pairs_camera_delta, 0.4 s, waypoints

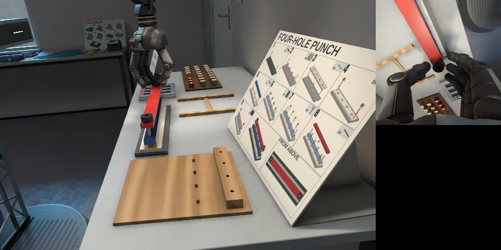R -112 -156 977, 9 91 40, -89 -11 45, 37, tips 0 -31 176, 30 28 178, 0 29 178, -30 29 178. Base. Camera 360, -8 -91 -40

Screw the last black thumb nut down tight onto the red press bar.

position x=+1 y=+0 z=-1 rotation rx=+0.2 ry=+1.1 rz=+0.5 grip=-11 thumb thumb_x=+0 thumb_y=+5 thumb_z=+0 index index_x=+0 index_y=-6 index_z=+0 middle middle_x=+0 middle_y=-6 middle_z=+0 ring ring_x=+0 ring_y=-6 ring_z=+0 | base forward=+0 left=+0 turn_left=+0.0
